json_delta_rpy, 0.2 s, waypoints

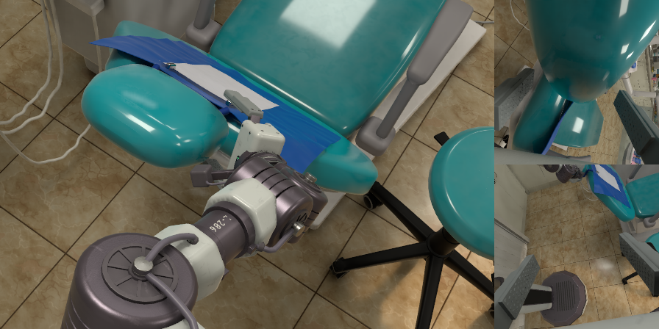R 450 -23 1345, -6 77 -64, 100 4 -3, 104. L 498 668 981, 43 72 -55, 67 15 73, 104. Camera 109 441 1772, 41 19 -89, 55 -83 8

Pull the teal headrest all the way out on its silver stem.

{"right": {"position": {"x": 0.0, "y": 0.1, "z": -0.1}, "rotation": {"roll": 0.1, "pitch": 0.0, "yaw": 0.0}}, "left": {"position": {"x": 3.2, "y": 5.1, "z": -3.6}, "rotation": {"roll": -0.1, "pitch": -0.2, "yaw": -0.2}}}
